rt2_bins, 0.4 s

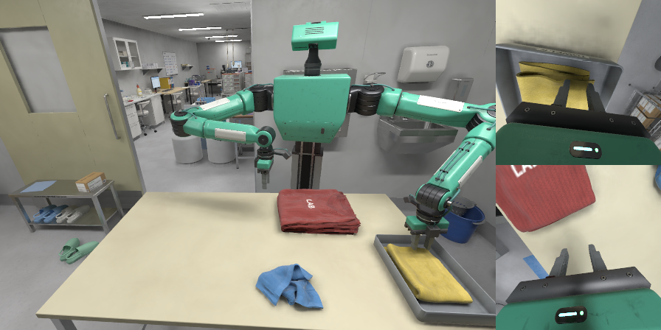R 384 -136 200, 0 0 -100, 100 4 0, 41. L 430 451 48, -1 8 -100, -23 97 8, 33. Base. Camera 1206 68 679, -86 -30 -42, -31 95 -4

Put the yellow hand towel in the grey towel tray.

0 128 128 128 128 128 128 161 128 125 117 133 131 128 178 128 128 128
